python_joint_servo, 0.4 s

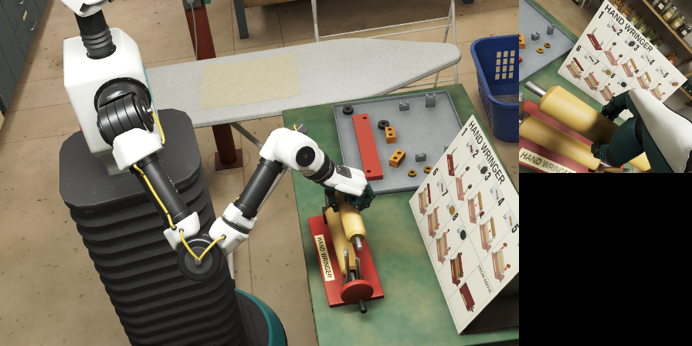R joints 12 39 126 32 -97 28, 447 -354 203, -1 1 -100, 99 -14 -2, 37, tips 15 17 124, 23 69 126, 7 70 125, -10 43 56, -22 42 51. Torso joints 445. Base. Camera 144 -1390 1291, 8 74 -66, 96 -23 -14
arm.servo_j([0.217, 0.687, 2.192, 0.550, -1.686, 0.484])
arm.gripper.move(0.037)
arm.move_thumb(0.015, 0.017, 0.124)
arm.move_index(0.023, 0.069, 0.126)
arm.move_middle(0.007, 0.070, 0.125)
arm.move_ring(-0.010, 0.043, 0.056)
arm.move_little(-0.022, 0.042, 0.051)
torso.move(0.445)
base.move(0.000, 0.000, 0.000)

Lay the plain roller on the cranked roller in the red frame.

arm.servo_j([0.157, 0.623, 2.259, 0.482, -1.683, 0.474])
arm.gripper.move(0.022)
arm.move_thumb(0.017, 0.046, 0.117)
arm.move_index(0.022, 0.054, 0.121)
arm.move_middle(0.005, 0.057, 0.120)
